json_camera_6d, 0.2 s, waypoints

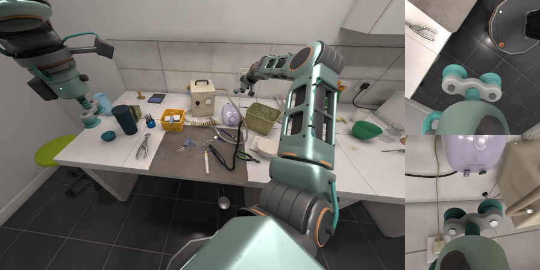R 228 -273 843, -23 21 95, -94 20 -27, 40. L -244 -42 310, 7 68 73, 27 69 -67, 40. Camera 606, 0 -71 -71
{"right": {"position": [0.228, -0.273, 0.843], "rotation": [0.244, 0.958, -0.150, -0.942, 0.197, -0.273], "gripper": 0.040}, "left": {"position": [-0.244, -0.042, 0.310], "rotation": [0.961, -0.241, 0.137, 0.269, 0.692, -0.670], "gripper": 0.040}}

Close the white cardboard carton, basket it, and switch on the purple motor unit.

{"done": true}
